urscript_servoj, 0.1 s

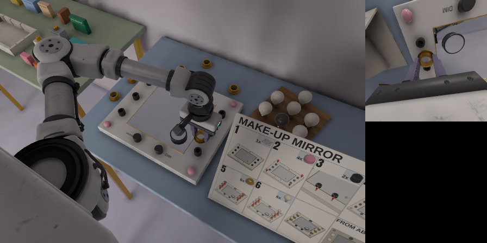R joints -56 93 96 132 92 83 104, 596 -61 93, 1 -1 -100, -1 100 -1, 32. Torso joints 663. Base. Camera 243 -260 787, 44 33 -83, 53 -85 -6
servoj([-0.9754, 1.6293, 1.6784, 2.2959, 1.6067, 1.4428, 1.8080])
rq_move(180)
set_torso([0.663])
set_base([0.000, 0.000, 0.0000])

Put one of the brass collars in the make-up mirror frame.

servoj([-0.9721, 1.6283, 1.6785, 2.3032, 1.6036, 1.4449, 1.8049])
rq_move(255)
